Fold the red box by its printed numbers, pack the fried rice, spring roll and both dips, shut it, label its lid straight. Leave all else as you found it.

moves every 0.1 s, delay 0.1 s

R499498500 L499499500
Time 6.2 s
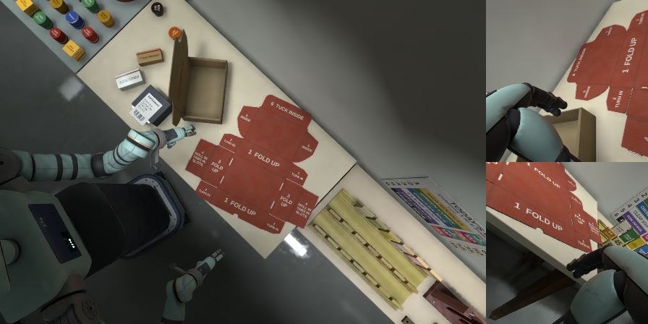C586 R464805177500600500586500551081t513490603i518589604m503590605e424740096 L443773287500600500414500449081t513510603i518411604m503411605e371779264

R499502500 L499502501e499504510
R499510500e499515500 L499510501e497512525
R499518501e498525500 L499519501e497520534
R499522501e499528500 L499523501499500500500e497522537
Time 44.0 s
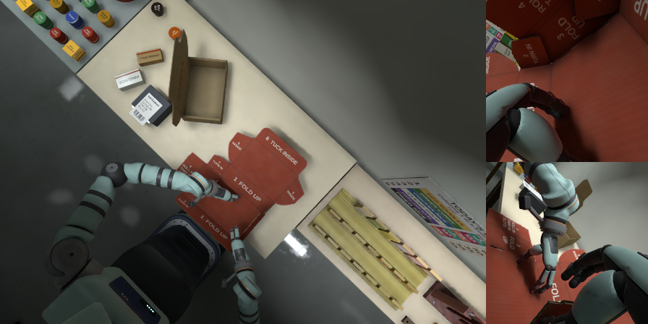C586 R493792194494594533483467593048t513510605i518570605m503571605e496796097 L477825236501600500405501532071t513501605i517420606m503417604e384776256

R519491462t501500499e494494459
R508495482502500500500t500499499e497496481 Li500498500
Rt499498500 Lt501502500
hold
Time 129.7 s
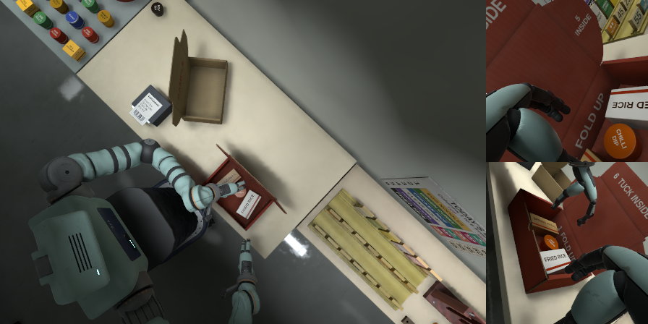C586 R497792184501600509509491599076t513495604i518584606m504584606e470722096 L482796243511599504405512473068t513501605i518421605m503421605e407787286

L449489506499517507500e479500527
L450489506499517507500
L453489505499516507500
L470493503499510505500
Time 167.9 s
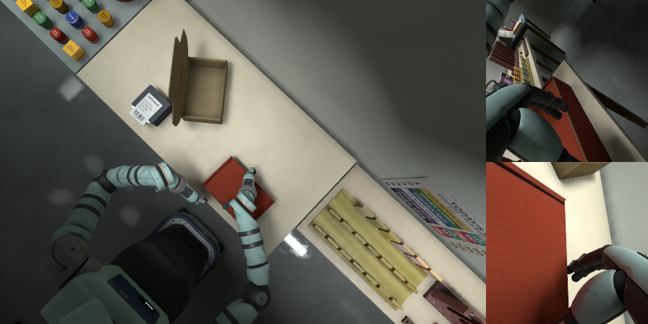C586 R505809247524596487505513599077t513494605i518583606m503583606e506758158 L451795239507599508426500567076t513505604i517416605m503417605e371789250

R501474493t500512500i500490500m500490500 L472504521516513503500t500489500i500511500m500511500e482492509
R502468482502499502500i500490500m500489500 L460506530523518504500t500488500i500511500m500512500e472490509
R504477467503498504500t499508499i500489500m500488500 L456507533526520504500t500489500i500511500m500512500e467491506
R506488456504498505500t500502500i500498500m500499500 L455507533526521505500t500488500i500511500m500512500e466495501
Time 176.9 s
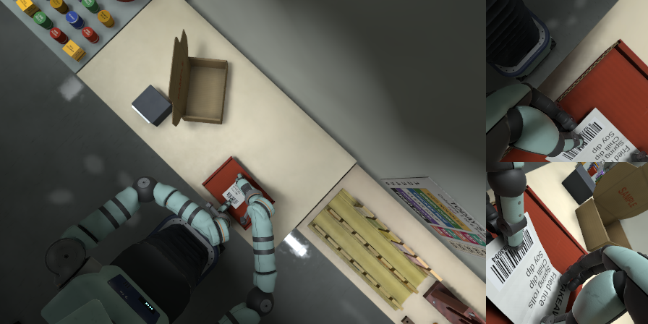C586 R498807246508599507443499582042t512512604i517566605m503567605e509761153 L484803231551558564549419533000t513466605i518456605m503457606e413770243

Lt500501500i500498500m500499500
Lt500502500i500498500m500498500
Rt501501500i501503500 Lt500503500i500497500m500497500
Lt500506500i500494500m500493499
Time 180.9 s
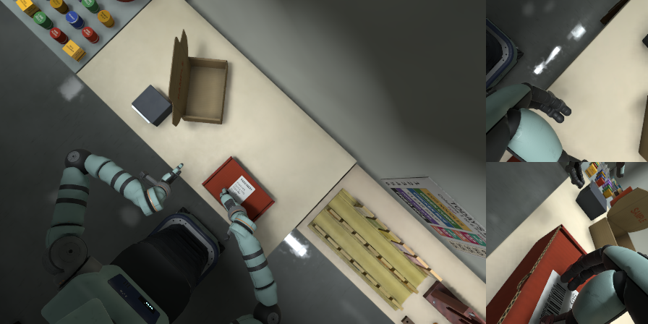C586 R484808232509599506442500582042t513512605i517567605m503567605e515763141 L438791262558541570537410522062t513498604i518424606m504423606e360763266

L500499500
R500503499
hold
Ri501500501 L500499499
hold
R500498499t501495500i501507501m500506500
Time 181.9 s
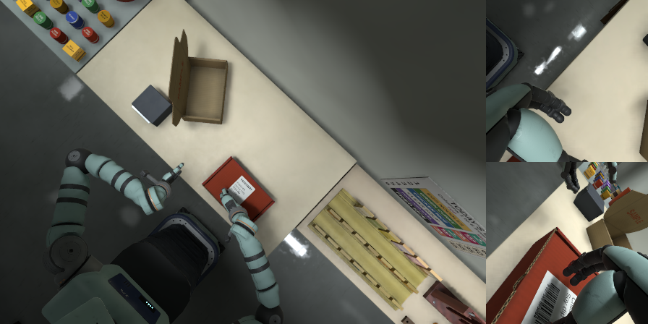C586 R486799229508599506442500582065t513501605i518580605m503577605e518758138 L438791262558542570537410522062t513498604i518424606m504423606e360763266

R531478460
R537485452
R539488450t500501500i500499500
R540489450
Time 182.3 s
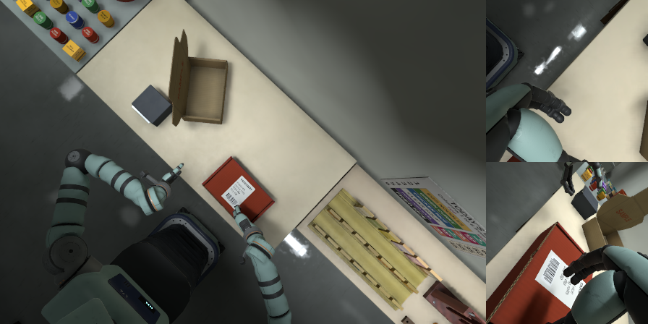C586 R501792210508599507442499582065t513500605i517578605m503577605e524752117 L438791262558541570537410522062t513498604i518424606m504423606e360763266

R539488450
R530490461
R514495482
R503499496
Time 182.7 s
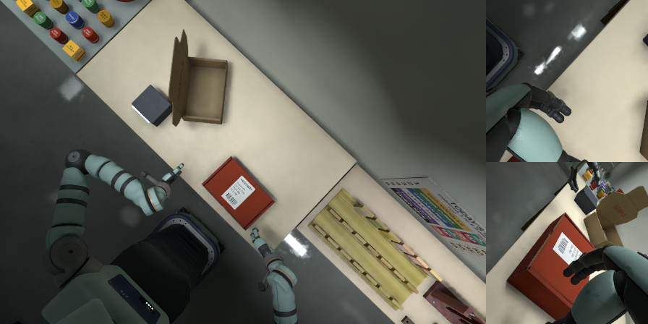C586 R513788194508599507442499582064t513501605i518577605m503577605e524747102 L438791261558541570537410522062t513498604i518424606m504423606e360763266

hold
hold
R499498499
hold
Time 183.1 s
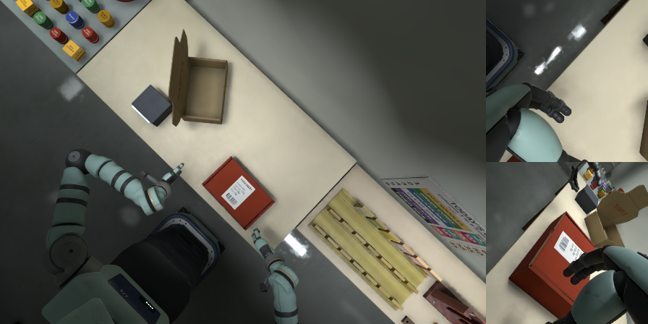C586 R514789195508599506442500582064t513501605i518578605m503577605e524747102 L438791262558541570537410522062t513498604i518424606m504423606e360763266

hold
hold
hold
hold
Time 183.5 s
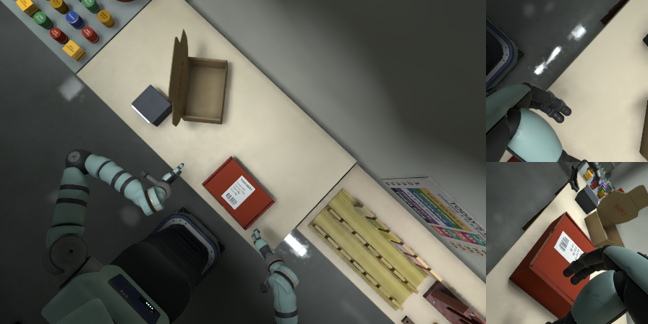C586 R514789195508599506442500582064t513501605i518578605m503577605e524747102 L438791262558541570537410522062t513498604i518424606m504423606e360763266

hold
hold
hold
hold
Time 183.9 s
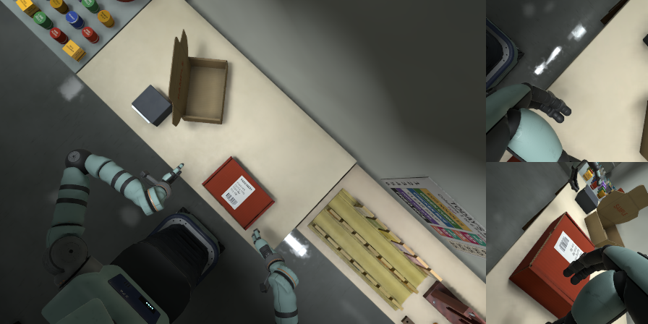C586 R513789195508599506442500582064t513501605i518578605m503577605e524747102 L438791262558541570537410522062t513498604i518424606m504423606e360763266

done
